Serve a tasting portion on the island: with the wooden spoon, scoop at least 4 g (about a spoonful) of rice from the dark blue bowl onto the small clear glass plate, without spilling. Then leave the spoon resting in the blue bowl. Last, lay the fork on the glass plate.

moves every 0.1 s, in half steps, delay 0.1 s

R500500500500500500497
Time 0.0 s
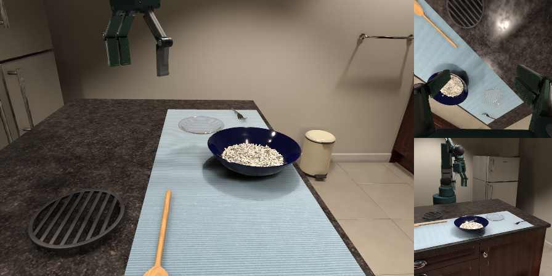C524 R460530419500600500426500567164e311395420

R501502497500504500500
R503506491500512500490
R505510484500520500500
R508512478500530500480
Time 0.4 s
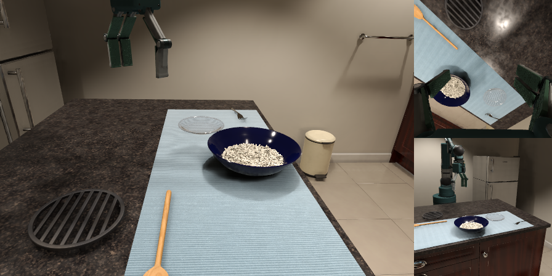C524 R460531418500600500431500572159e312395420

R512516473500540500500
R516520465500546500489
R516522461500550500500
R514524459500552500489
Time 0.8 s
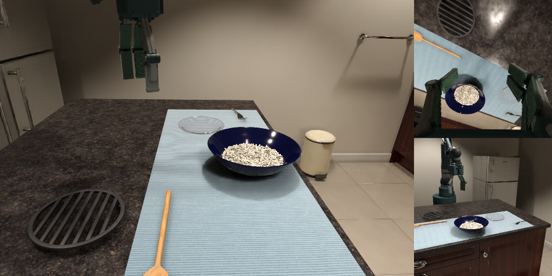C524 R463534412500600500452500588133e316396419

R514524461498554501500
R516524461498554501490
R516524461498552501500
R516522459497552499489
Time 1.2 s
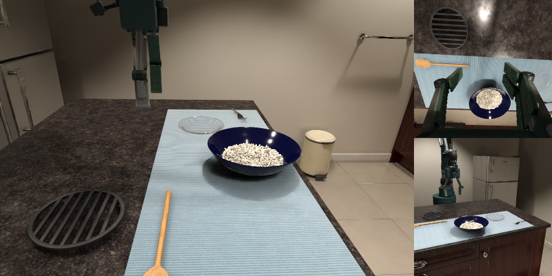C524 R466540403499600501492499600112e323397417

R516522461497554499500
R514522461500554500490
R516524461500552500500
R516524459497552499489
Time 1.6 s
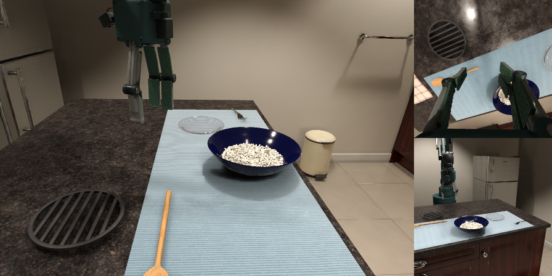C524 R470546393500600501539499592091e329399414

R514522461497552499500
R516522461498552501490
R516524461500554500500
R514524461500554500489
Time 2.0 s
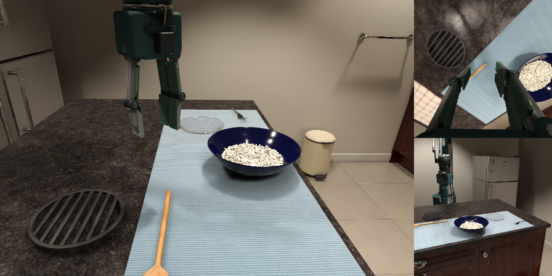C524 R474551385499600501572500569070e336401411

R516528459497552499500
R516532461497552499491
R515534463498550501500
R514540466500546500493
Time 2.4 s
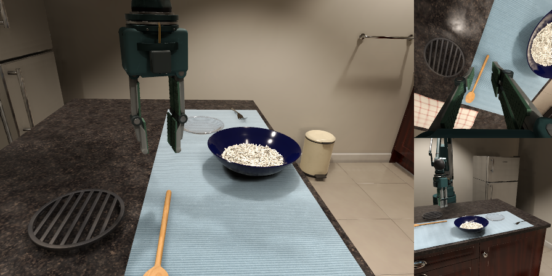C524 R477558376500600500594500534049e342404408

R511550471500540500500
R508560474497534499500
R509574482497522499500
R504582492
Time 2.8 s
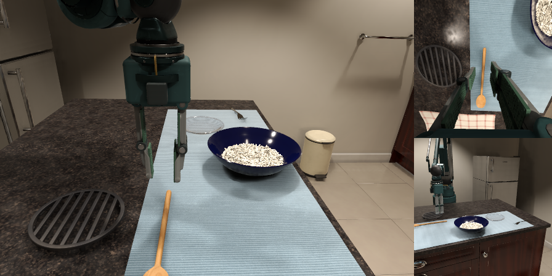C524 R480570370500600500600500506042e351408404

R501572497500502500500
R498552501
R498530501
hold
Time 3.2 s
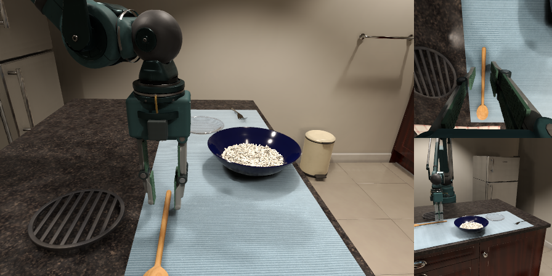C524 R480584369500600500600500503042e360413401

hold
hold
R500500500500500500494
R500502500
R503508501
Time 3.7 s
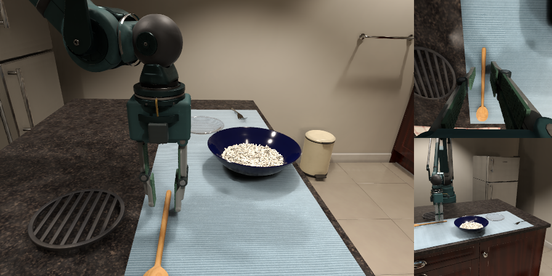C524 R480585369500600500600500503042e361413401

R503510501
R503510501
R500510500
R500512500
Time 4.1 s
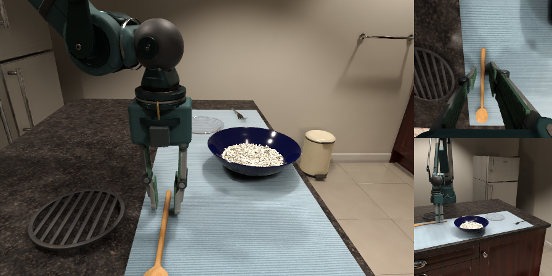C524 R480587369500600500600500503036e363414400

R500512500
R500510500
R500510500
R500510500
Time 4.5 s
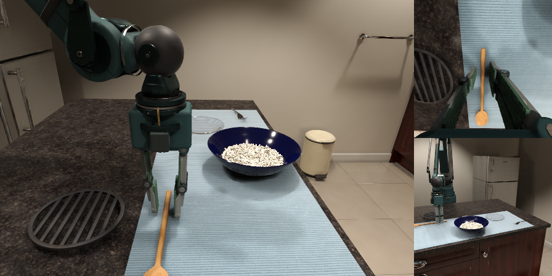C524 R480589369500600500600500503036e364415400

R502510499
R500500500
hold
hold
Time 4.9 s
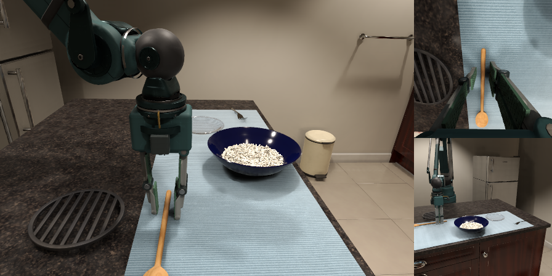C524 R480590369500600500600500503036e365416400

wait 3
R500500500
R500498500500500500464
hold
hold
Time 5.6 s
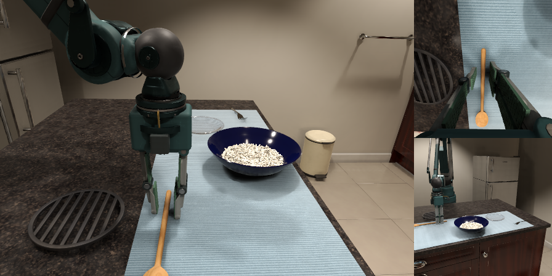C524 R480590369500600500600500503036e365416400

hold
hold
hold
hold
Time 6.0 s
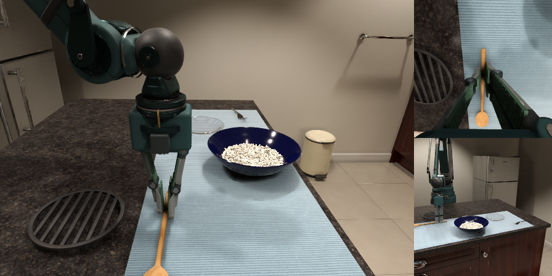C524 R480590369500600500600500503011e364416400

hold
R504484507
R507462515
R511438526503500501500
R514420535504498501500
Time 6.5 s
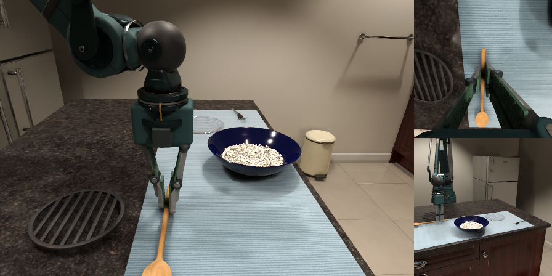C524 R481586371500600500600500503011e363414401

R517410545506498498500
R522408554508500497500
R527420567510500499500
R531436580511498501500
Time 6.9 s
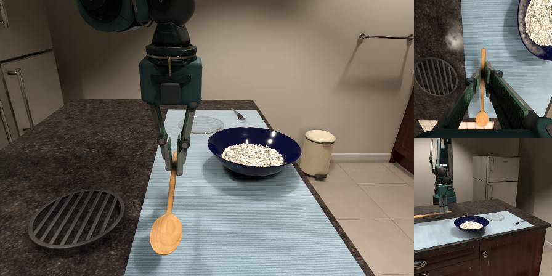C524 R485567380499600504600500504011e354409406

R537454591513498500500
R539468597515498499500
R540474599516498499500
R540474599516500499500
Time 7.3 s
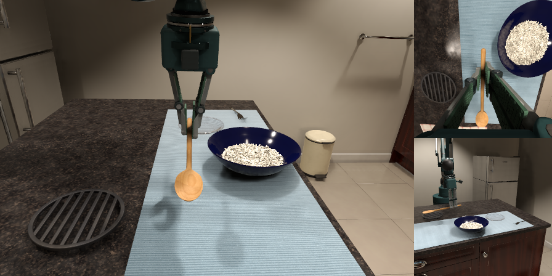C524 R492556399498599511600501505011e354408411

R541476596516500499500
R541476598516498499500
R541476596516498499500
R539476597515498499500
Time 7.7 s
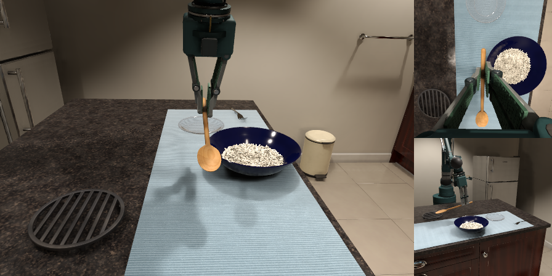C524 R501550421497598521600501506011e358410415

R540476594516498499500
R541476596516500499500
R540476594516500499500
R540478594516498499500
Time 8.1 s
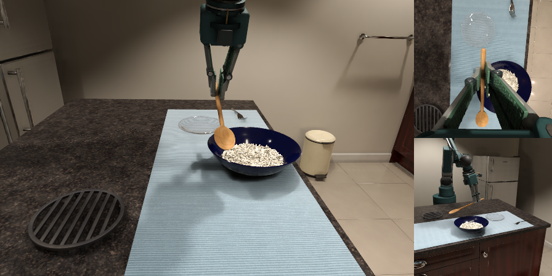C524 R509544442496595530600501508011e364413419

R541478592516498499500
R541478592516500499500
R541478592515500499500
R541478590516500499500
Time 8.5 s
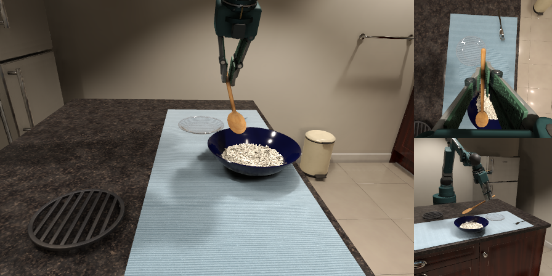C524 R518539462495592539600502509011e370418424

R538486580518500498500
R534494563521500499500
R525510530523500501500
R514526497525500500500
